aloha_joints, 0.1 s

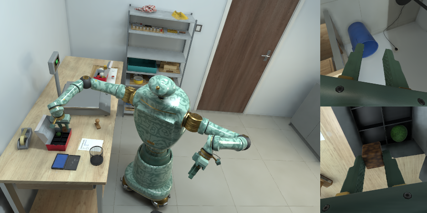R joints -50 104 56 88 -123 117 -60, 444 -525 90, -22 -5 -98, 50 -86 -7, 29. L joints 115 95 -76 133 -111 92 -68, 432 358 233, 51 -21 -83, 85 22 47, 31. Torso joints 220. Base. Camera 1162 382 1157, -75 -27 -60, -44 88 15
[2.012, 1.663, -1.331, 2.323, -1.931, 1.605, -1.179, 0.28, -0.874, 1.823, 0.984, 1.538, -2.142, 2.037, -1.041, 0.26, 0.220, 0.000, 0.000, 0.000]

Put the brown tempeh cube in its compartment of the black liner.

[2.013, 1.665, -1.330, 2.322, -1.930, 1.605, -1.181, 0.28, -0.875, 1.838, 0.878, 1.539, -2.043, 1.875, -0.963, 0.25, 0.220, 0.000, 0.000, 0.000]
